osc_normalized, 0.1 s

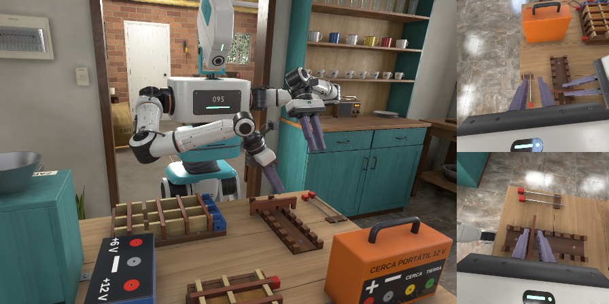R 478 85 99, 4 52 -85, 100 -8 -1, 23. L 493 216 232, 57 0 -82, 0 -100 0, 27. Base. Camera 1165 -422 486, -86 40 -31, 41 91 4

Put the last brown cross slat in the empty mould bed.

[0.001, 0.002, -0.004, 0.000, 0.000, 0.000, 0.64, 0.000, 0.000, 0.000, 0.000, 0.000, 0.000, 0.58, 0.000, 0.000, 0.000]
